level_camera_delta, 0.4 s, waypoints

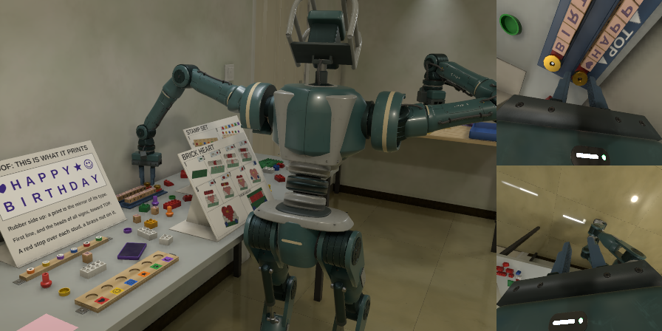R 631 288 1623, 0 100 1, 6 1 -100, 31. L -397 589 1839, -1 100 0, -98 -1 17, 32. Base. Camera 633, 1 27 96, 100 -2 0

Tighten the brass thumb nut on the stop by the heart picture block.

R500500500 L498500500500450500491 B500500500
